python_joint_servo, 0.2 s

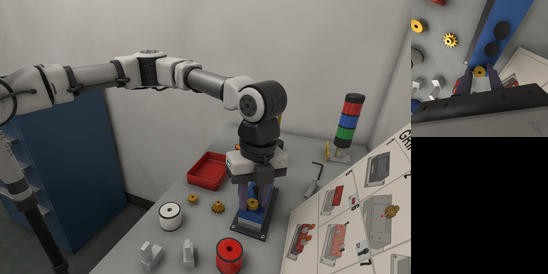R joints -37 92 93 99 89 87 -155, 749 -115 74, 0 0 -100, 100 5 0, 33. Torso joints 625. Base. Camera 594 -459 409, 14 89 -44, 99 -17 -2
arm.servo_j([-0.642, 1.605, 1.622, 1.730, 1.548, 1.512, -2.709])
arm.gripper.move(0.033)
torso.move(0.625)
base.move(0.000, 0.000, 0.000)

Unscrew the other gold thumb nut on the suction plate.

arm.servo_j([-0.642, 1.605, 1.622, 1.730, 1.547, 1.511, -2.324])
